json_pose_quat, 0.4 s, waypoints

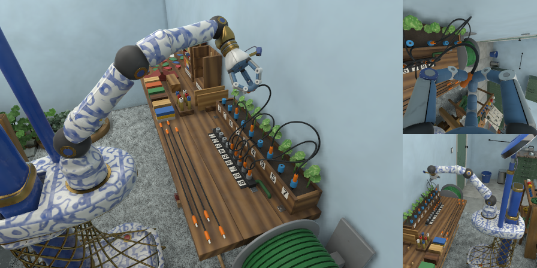R 660 -101 378, 22 -74 -63, -54 -63 56, 6, tips 0 -13 131, 8 8 132, -4 8 131. Base. Camera 278 -726 750, 24 76 -61, 95 -32 -3
{"arm": {"position": [0.660, -0.101, 0.378], "rotation": [0.370, 0.878, -0.216, 0.215], "gripper": 0.006, "thumb": [0.000, -0.013, 0.131], "index": [0.008, 0.008, 0.132], "middle": [-0.004, 0.008, 0.131]}, "base": [0.000, 0.000, 0.000]}

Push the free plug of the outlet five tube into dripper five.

{"arm": {"position": [0.703, -0.192, 0.392], "rotation": [0.444, 0.812, -0.159, 0.343], "gripper": 0.020, "thumb": [0.000, 0.010, 0.112], "index": [-0.019, -0.011, 0.099], "middle": [0.019, -0.011, 0.099]}}
